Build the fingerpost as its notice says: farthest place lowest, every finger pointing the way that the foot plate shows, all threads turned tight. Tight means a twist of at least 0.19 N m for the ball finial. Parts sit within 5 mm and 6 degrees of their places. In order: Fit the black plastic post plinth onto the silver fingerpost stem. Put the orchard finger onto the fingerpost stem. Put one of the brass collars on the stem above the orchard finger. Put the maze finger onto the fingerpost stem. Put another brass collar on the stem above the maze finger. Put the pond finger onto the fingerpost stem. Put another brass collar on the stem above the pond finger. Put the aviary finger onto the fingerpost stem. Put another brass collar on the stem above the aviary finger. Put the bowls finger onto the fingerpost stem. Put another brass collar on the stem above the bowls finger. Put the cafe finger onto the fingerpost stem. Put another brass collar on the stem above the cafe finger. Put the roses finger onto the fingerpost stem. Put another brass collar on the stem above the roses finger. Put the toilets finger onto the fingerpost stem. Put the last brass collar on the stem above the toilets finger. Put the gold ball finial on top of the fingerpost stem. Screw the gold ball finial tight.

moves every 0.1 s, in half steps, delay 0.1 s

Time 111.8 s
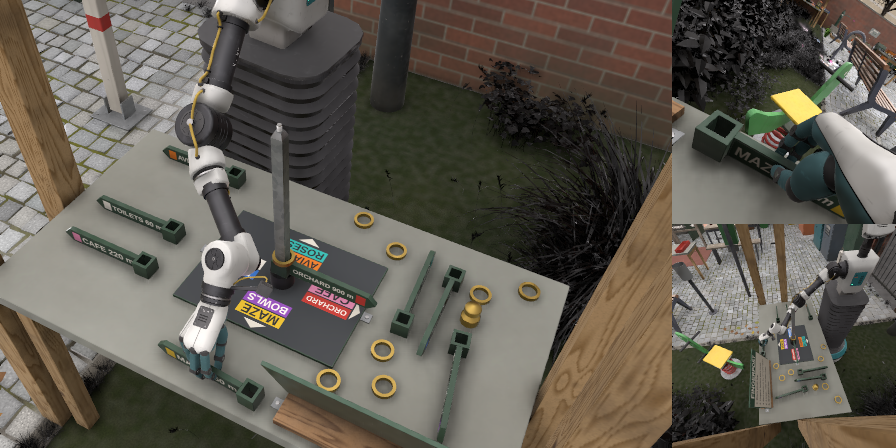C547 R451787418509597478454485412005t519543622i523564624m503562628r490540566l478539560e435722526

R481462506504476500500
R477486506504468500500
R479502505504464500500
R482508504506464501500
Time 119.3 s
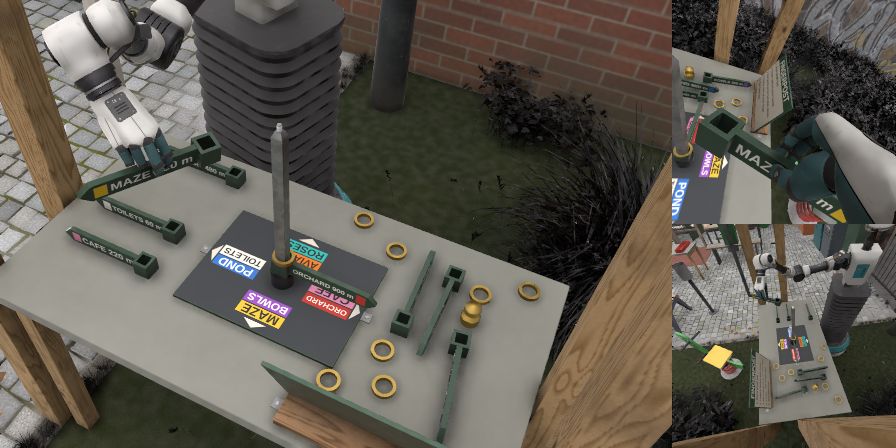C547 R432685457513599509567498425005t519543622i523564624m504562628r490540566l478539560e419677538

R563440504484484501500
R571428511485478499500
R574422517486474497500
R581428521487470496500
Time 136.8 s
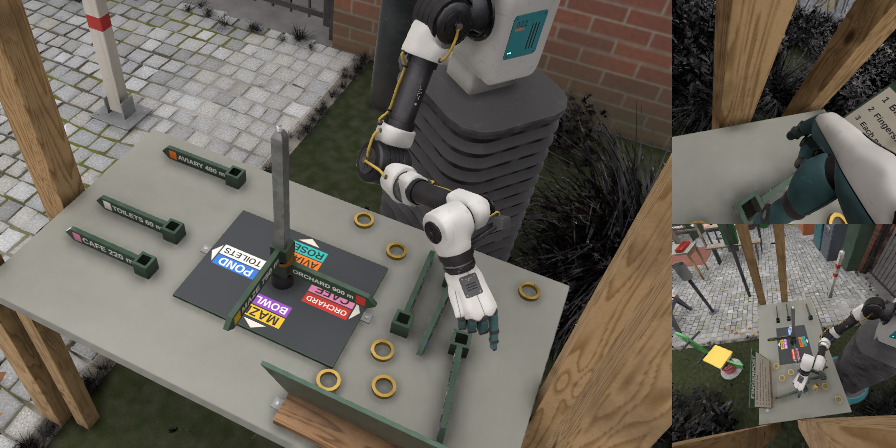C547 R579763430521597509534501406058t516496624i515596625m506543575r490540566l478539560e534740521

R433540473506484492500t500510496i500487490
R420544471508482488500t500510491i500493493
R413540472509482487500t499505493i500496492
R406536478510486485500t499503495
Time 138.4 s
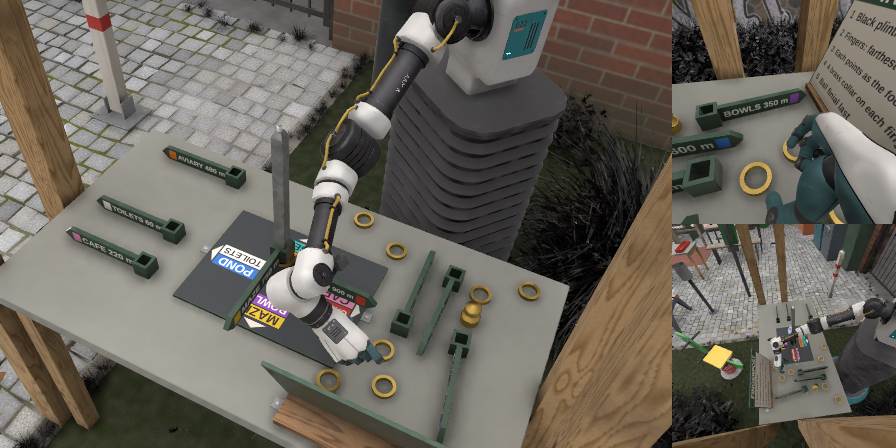C547 R528782429547583531556500417038t515511614i515583615m506543574r490540566l478539560e517715504

hold
hold
R504494506
hold
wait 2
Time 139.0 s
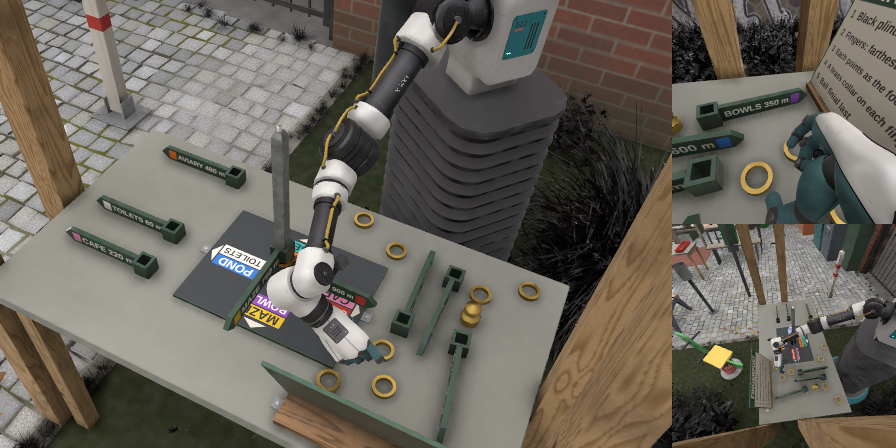C547 R528782430547583531556500417038t515511614i515583615m506543574r490540566l478539560e516716504

R511508510
R521524517
R529540523
R529546523
R527544522
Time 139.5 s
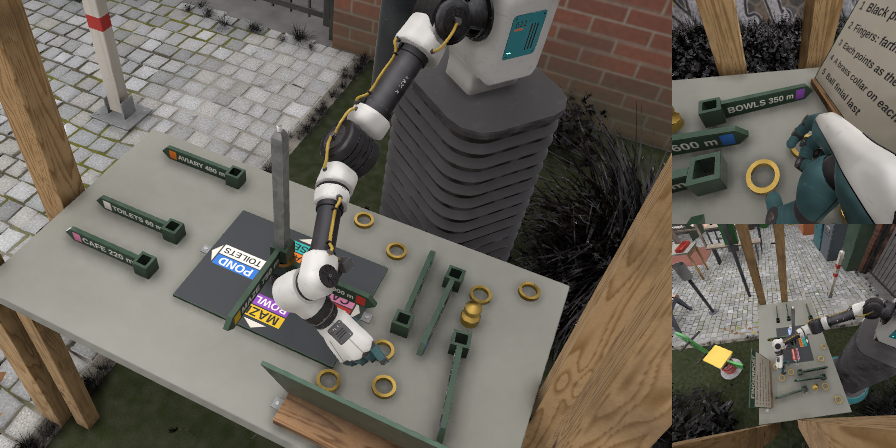C547 R532788432547583531556500417038t515511614i515583615m506543574r490540566l478539560e518720507

R524538519
R521530517
R518522513
R509510509
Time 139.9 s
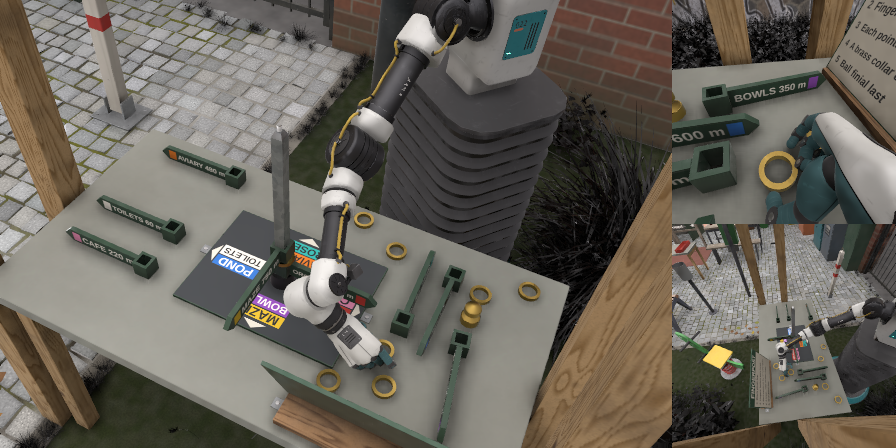C547 R536796435547583531556500417038t515511614i515583615m506543574r490540566l478539560e520723508

hold
hold
R503502504t500503495i500495492
R503508504t501504493
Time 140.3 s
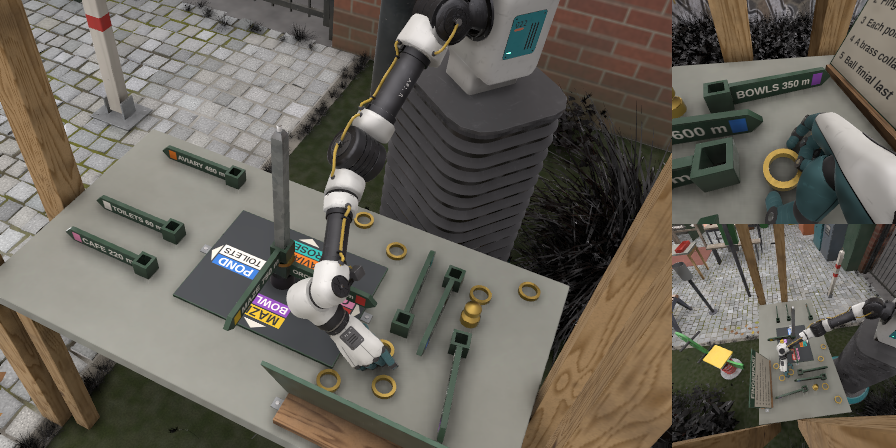C547 R537798436546583531556500417037t515511614i515583615m506543574r490540566l478539560e521723508

Rt500505494i501496494
Rt500504497i501496499
Rt500505498i500495500m500500501
Rt500500499i500499500
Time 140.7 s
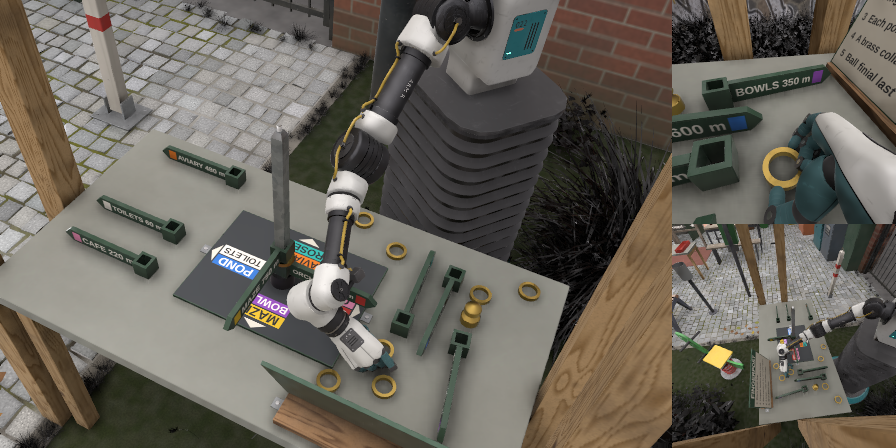C547 R537799436547583531556500417029t516516607i516577608m506543573r490540566l478539560e522723507

Rt500503500i500497499m500501500l501500499
Rt500506499i501493497m500500497r500500497l501500497
Rt500510499i501490497
Rm500500497r500500497
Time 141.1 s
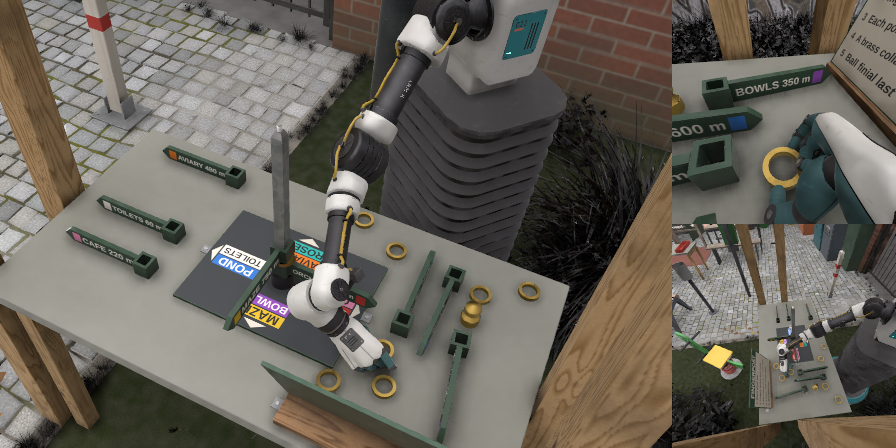C547 R537799436546583531556500417028t516517607i516576607m506544572r490540564l479539558e522723507

Rt501511497i502490497m500500497r500500497l501500498
R501482503m500500497l501500498
R501458503m500500497r500500497l500500498
R503428499i501489497m501500497r500500497l500500498
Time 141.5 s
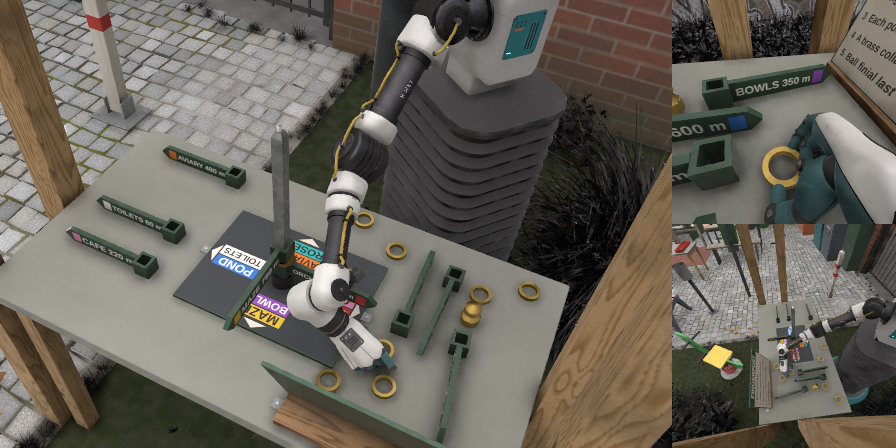C547 R537798436546583531556500417027t516518607i517576607m506543568r490540561l479539555e519723509

R506406492
R508394479m500500497r500501497l500501498
R511390465500502500500
R513392455
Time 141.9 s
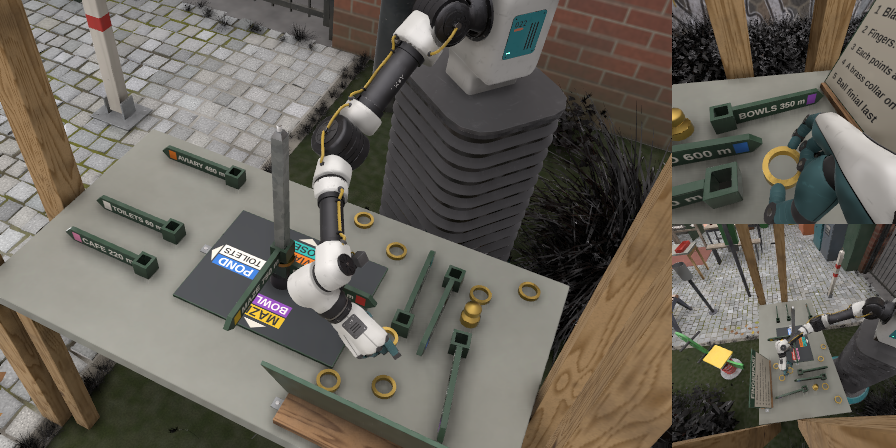C547 R538779432546583531556500417027t517518607i516576607m507544565r490540558l479540553e510717512

R513392451498502499500m500501499r499501499l500501498
R512392450498502499500
R511392452500504500500
R509390455500504500500m500501499r500502499
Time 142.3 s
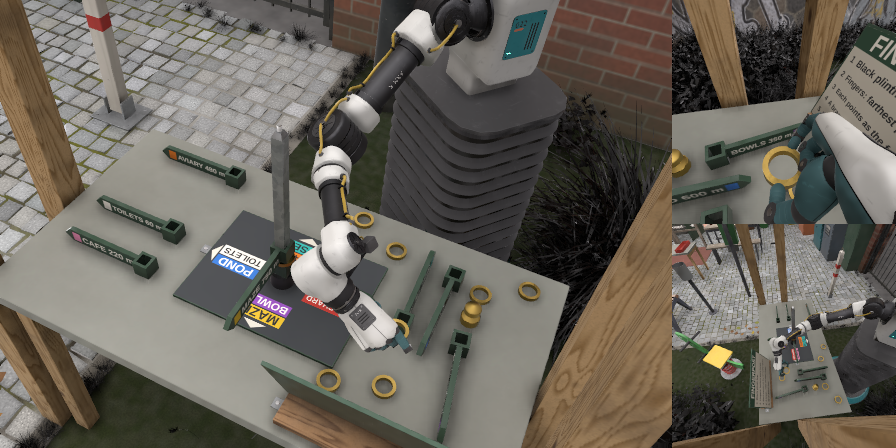C547 R540758422547583530554500416028t517518607i516576607m506544563r490541557l478541551e511711505

R506388461500506500500
R504386466500506500500
R501384471499506502500
R498384477499506502500
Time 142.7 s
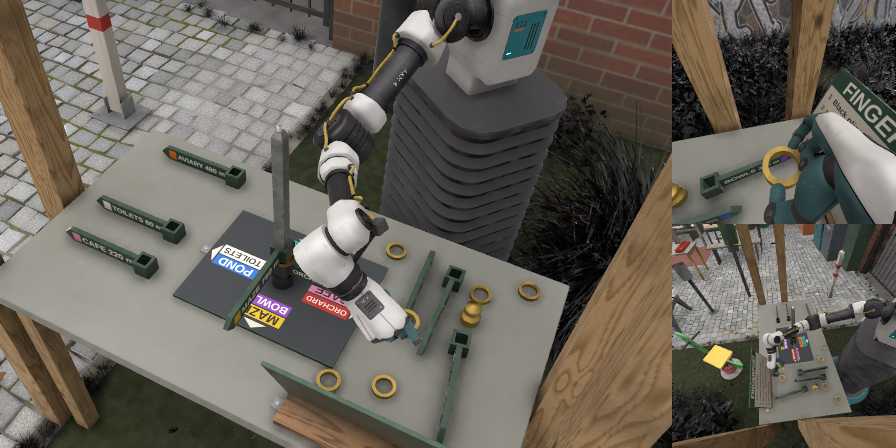C547 R541739414548583529551500414028t517518607i516576607m506545562r490543556l478541551e513706500

R496382480499506502500
R495382484499506502500
R494380486499508502500
R493382487499510502500
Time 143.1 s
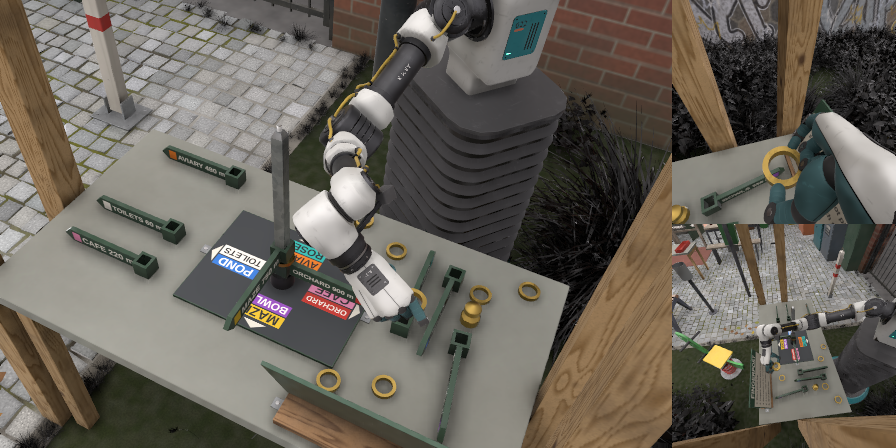C547 R539713409548584526547500412028t517518607i516576607m506545562r490543556l478541551e518696491

R494382490500512500500
R494380490500512500500
R496380491498514499500
R497384492498516499500
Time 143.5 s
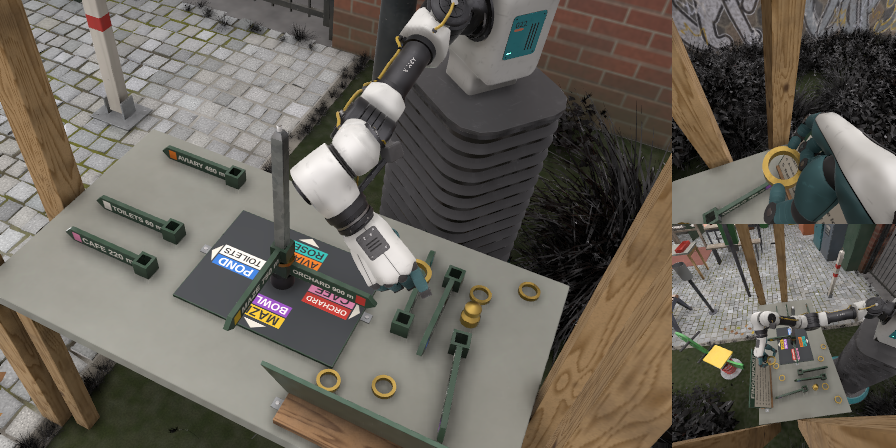C547 R538690405550584522539501408028t517518607i516576607m506545562r490543556l478541551e524685484

R496392494501516498500
R498406495501514498500
R501428498501512498500
R502454501
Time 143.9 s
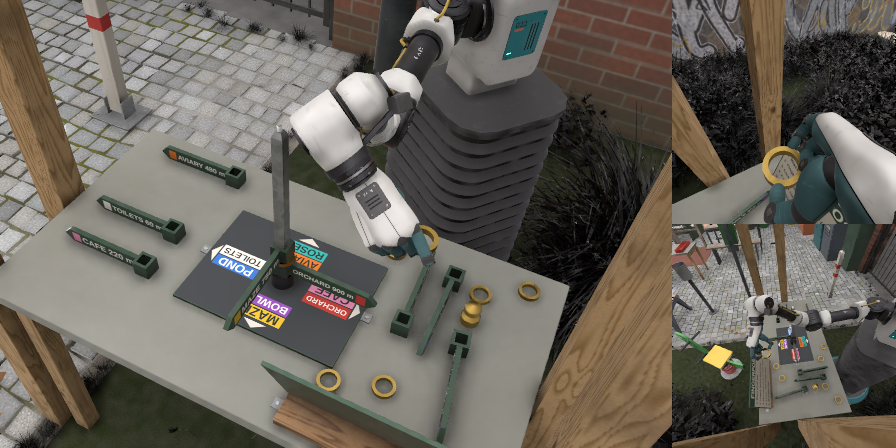C547 R537670403553583516529500404028t517518607i516576607m506545562r490543556l478541551e531671480

R501478503
hold
hold
hold
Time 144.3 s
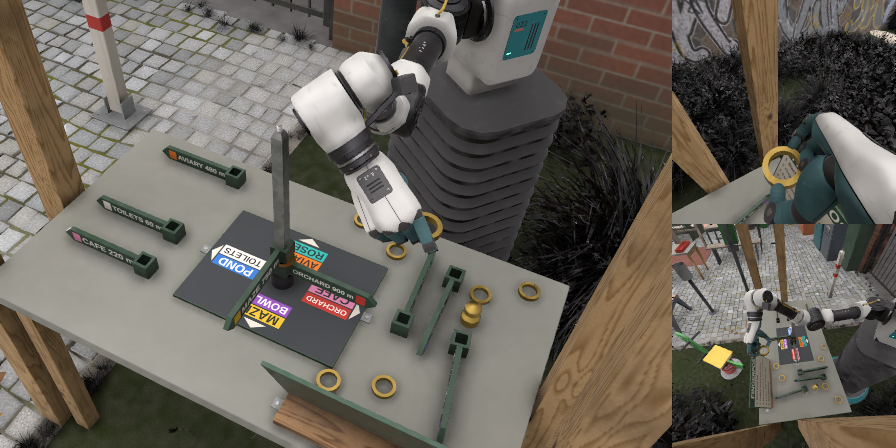C547 R537666402553583516528500404028t517518607i516576607m506545562r490543556l478541551e532669479

R502496505
hold
B497501496
B489504484
R500494509498502499500 B479508468
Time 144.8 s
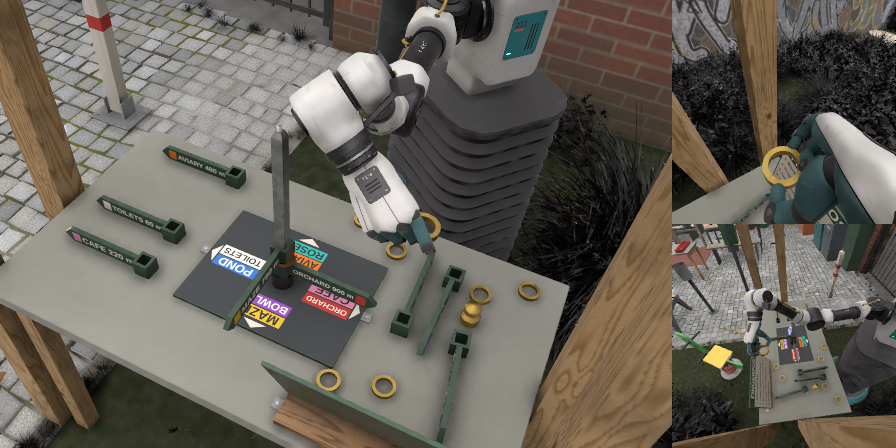C547 R534667404553583515526501403028t517518607i516576607m506545562r490543556l478541551e530669483

R498490517498502499500 B469512452
B460516440
B456518435
B455519433
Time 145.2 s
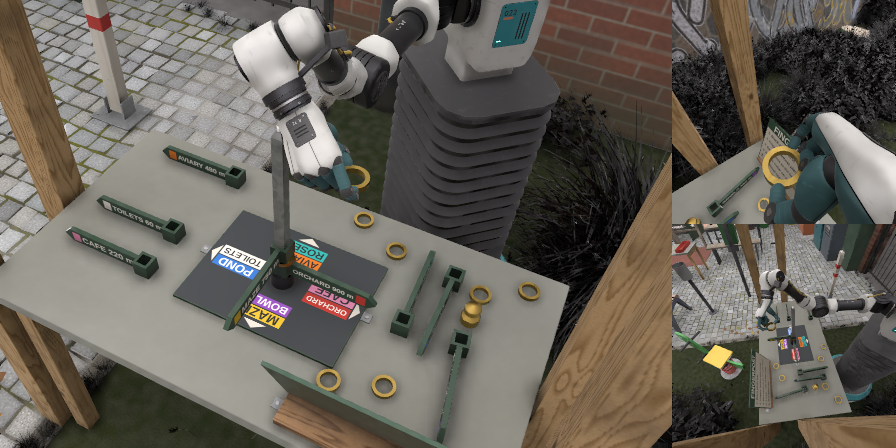C547 R504665437556583505509500400028t517518607i516576607m506545562r490543556l478541551e514670513

Rt499510497 B459517436
R509502496 B465515445
B474511459
B483507474
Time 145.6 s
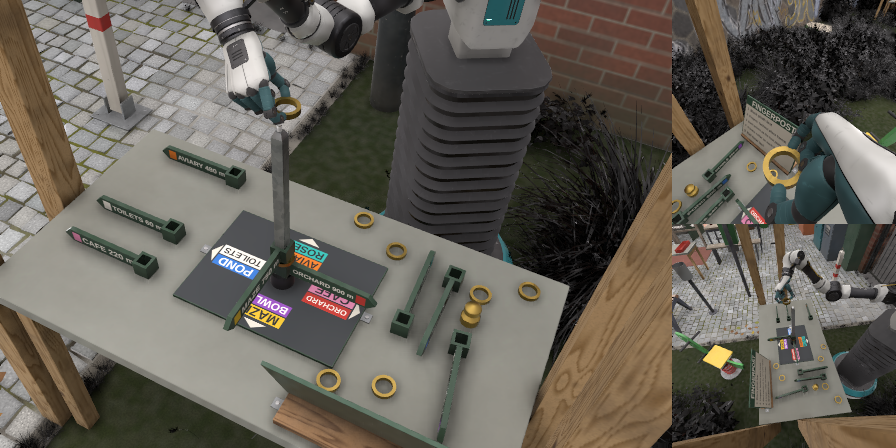C547 R483665472556583495492500400028t515518607i516577607m506545562r490543556l478541551e504669545

hold
hold
hold
hold
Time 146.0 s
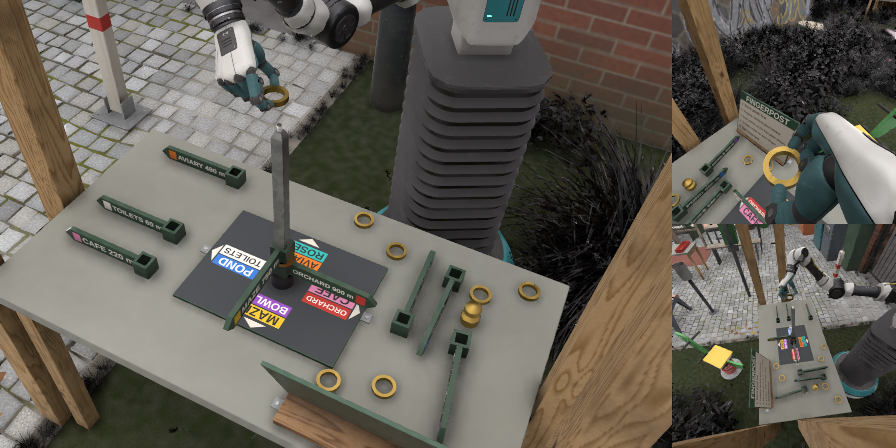C547 R481666474556583495490500400028t515518607i516577607m506545562r490543556l478541551e504669548

hold
hold
hold
hold
